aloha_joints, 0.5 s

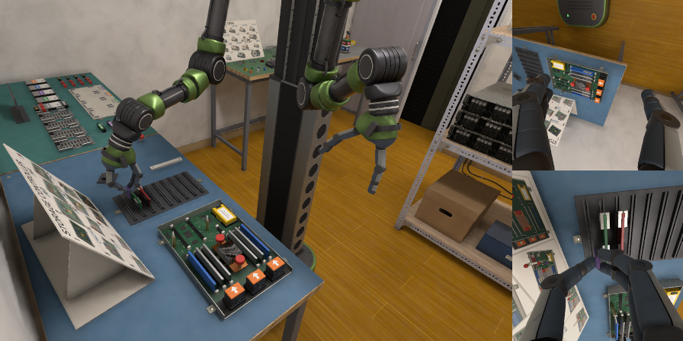R joints -16 12 76 -16 -54 -152, 578 -97 93, -6 1 -100, -99 10 6, 0, tips 0 -9 145, 12 8 146, -12 8 146. L joints 56 -15 142 -5 -100 -146, 256 425 304, 19 -26 -95, 5 97 -25, 126, tips 0 75 145, 12 -74 147, -12 -74 146. Torso joints 827. Base. Camera 872 681 702, -62 -55 -57, -70 71 7
[0.982, -0.270, 2.486, -0.092, -1.749, -2.545, 1.00, 0.000, 0.075, 0.145, 0.012, -0.074, 0.147, -0.012, -0.074, 0.146, -0.286, 0.212, 1.321, -0.281, -0.945, -2.660, 0.00, 0.000, -0.009, 0.145, 0.012, 0.008, 0.146, -0.012, 0.008, 0.146, 0.827, 0.000, 0.000, 0.000]

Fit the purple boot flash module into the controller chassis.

[0.980, -0.269, 2.486, -0.092, -1.749, -2.544, 1.00, 0.000, 0.074, 0.146, 0.012, -0.074, 0.146, -0.012, -0.074, 0.146, -0.549, 0.186, 1.440, -0.393, -1.141, -2.416, 0.00, 0.000, 0.005, 0.138, 0.012, -0.003, 0.142, -0.012, -0.003, 0.141, 0.827, 0.000, 0.000, 0.000]
